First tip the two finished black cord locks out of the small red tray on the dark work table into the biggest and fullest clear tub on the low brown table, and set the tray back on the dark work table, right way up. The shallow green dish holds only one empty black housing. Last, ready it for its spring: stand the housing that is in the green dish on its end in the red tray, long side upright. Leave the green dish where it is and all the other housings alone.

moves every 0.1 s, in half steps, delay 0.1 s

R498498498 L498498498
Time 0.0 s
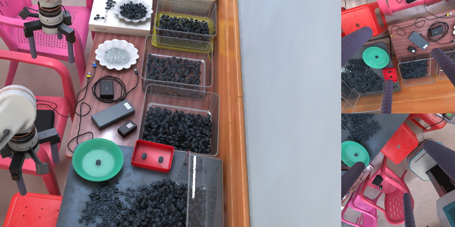C552 R438753391500600500494500400116e381710313 L436753499500600500506500600116e346712531

R496502498 L494502498
R498512498e502514506 L498510498e502514500
R500524498e502528506 L500524500e504528498
R500536500e502538508 L500536500e504540500
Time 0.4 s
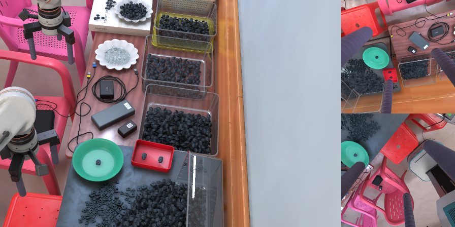C552 R437755391500600500494500400116e380711313 L435755499500600500506500600116e345714531

R500544500e502542504 L498542500e502544502
R498550498e504546502 L498548498e502546502
R496544496e502544502 L498544496e502544502
R496538496e502542502 L498538496e502542500
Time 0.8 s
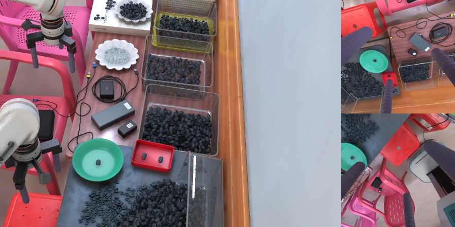C552 R438767391500600500494500400116e381723313 L436767499500600500506500600116e346725531

R496536498e502540504 L498536498e502540500
R498536498e500538506 L498534498e502540500
R498536498e500538506 L498536498e502540500
R498538498e502540504 L498536498e500540500
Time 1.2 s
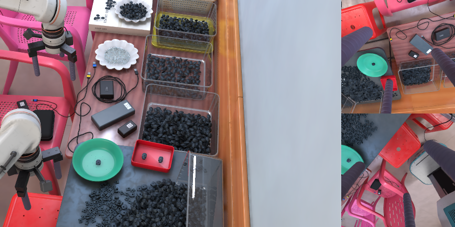C552 R438774391500600500494500400116e381729313 L436774499500600500506500600116e346732531

R498536498e502538504 L498534498e502538500
R498532498e500536506 L498532498e502538500
R498534498e500538506 L498534498e502540500
R498538498e500540504 L498536498e502542500
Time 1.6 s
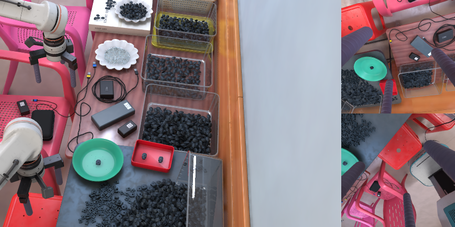C552 R438783391500600500494500400116e381738313 L436783499500600500506500600116e346740531

R498540498e502540504 L498538498e502540500
R498536498e502538504 L498536498e500538500
R498532498e500536506 L498532498e502538500
R498526498e498532508 L498524498e502536496
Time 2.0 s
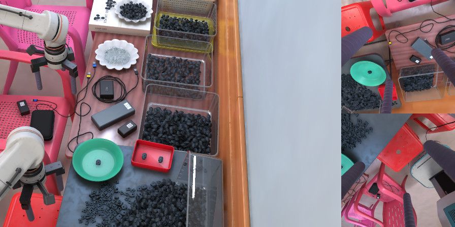C552 R438792391500600500494500400116e381748313 L436792499500600500506500600116e346751531

R498514498e498522508 L498512498e502524496
hold
R498498498
L498500498
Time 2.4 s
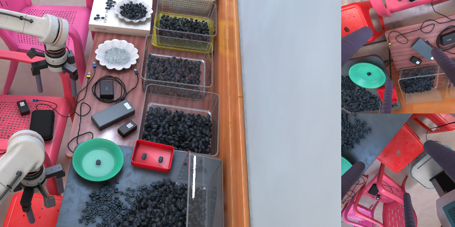C552 R437794391500600500494500400116e380751313 L436794499500600500506500600116e346753530

hold
hold
L508500496502504498460
L519504491504510494460
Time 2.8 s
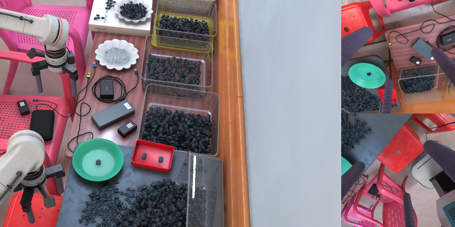C552 R438794391500600500494500400116e380751313 L436794499500600500507500600116e346753531

L539508486503516490460
L555510481505524486460
L565512476507528484460
L569512476507530482470e539518488
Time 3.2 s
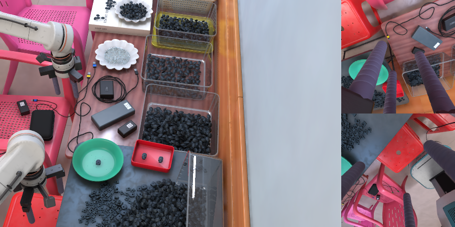C552 R438794391500600500494500400116e380751313 L448797495510599503524494597034e352754528

L571512476507530482500e539520488
L571514474507530482500e537520488
L571512474507530482500
L571512474507530480500
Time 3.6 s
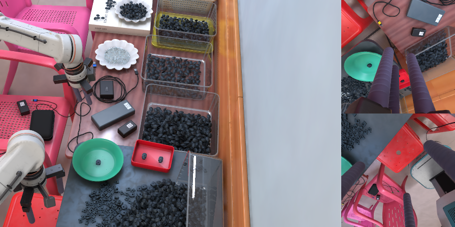C552 R438794391500600500494500400116e380751313 L464800490523597505544485589029e361758524

L571512474509530479500
L573512473509530479500
L572510471507530482500e531526486
L571510474507530482500
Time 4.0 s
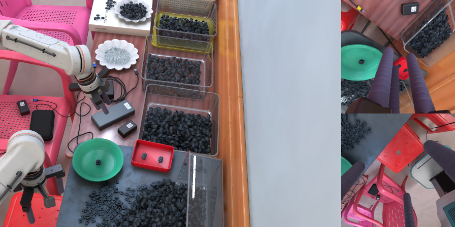C552 R438794391500600500494500400116e380751313 L480803484537593504560474575029e368761520

L571512474507530480500
L570510472507530480500
L570510472507530480500
L570510470507530480500e533530480
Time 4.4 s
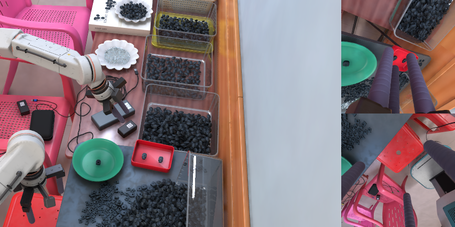C552 R438794391500600500494500400116e380751313 L494806479547588499570463561029e373764517

L568512472507530482500e535534478
L567516474507528484500
L559528478505522486500
L545536483503516488500
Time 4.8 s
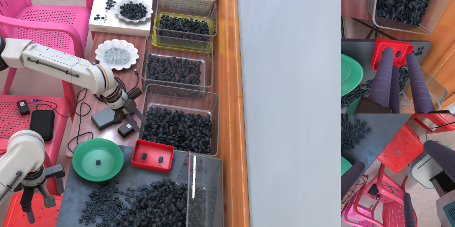C552 R438794391500600500494500400116e380751313 L509810474556582492576452543029e381770511

L529536490502508492500
L516526495
L504512496
hold
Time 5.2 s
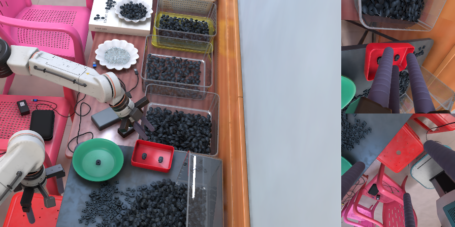C552 R438794391500600500494500400116e380751313 L515817472559580490577448538029e384774509

L498498498
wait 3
L496496498
L496494498
hold
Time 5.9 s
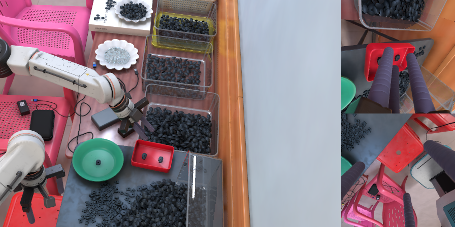C552 R438794391500600500494500400116e380751313 L515817472559580490576448538029e384774509

hold
hold
L502510498
L506522498
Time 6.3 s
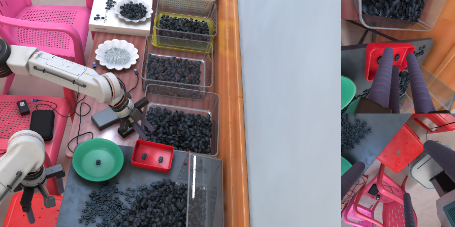C552 R438794391500600500494500400116e380751313 L515817472559580490576448538029e384774509

L510534497502502500500e512524493
L512536495
L510536495
L508528496
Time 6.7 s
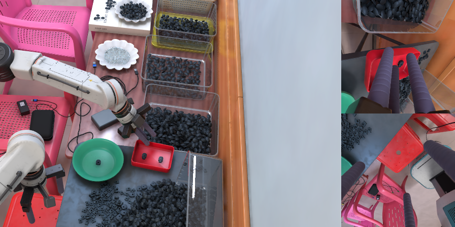C552 R438794391500600500494500400116e380751313 L518825471559580490577448537029e386778508

L506522498
L504514498
hold
hold
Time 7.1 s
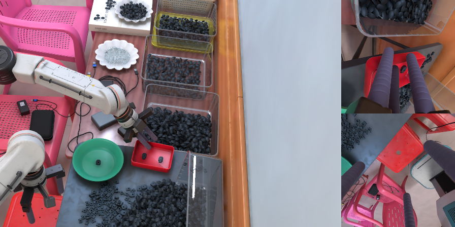C552 R438794391500600500494500400116e380751313 L519830471559580490577448537029e387780506

L498498500500500498478
hold
hold
hold
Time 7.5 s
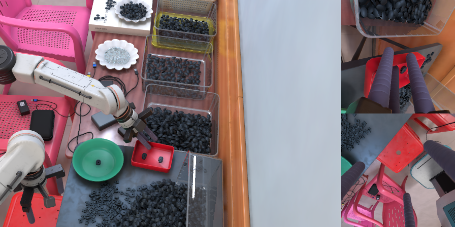C552 R438794391500600500494500400116e380751313 L519830471560580490576447537022e387780507

hold
hold
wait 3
Le503486492
Le501476490
